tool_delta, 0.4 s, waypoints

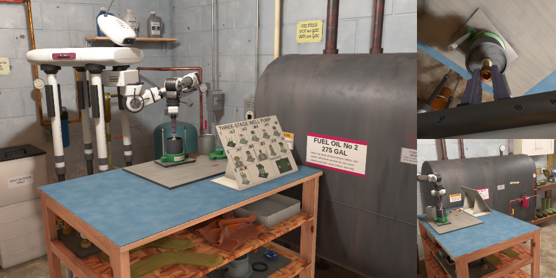R -177 360 1865, 0 100 0, 7 0 -100, 18. Base. Camera 542, 0 21 98, 100 1 0

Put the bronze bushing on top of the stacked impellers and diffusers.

R500500515500500500497 B500500500
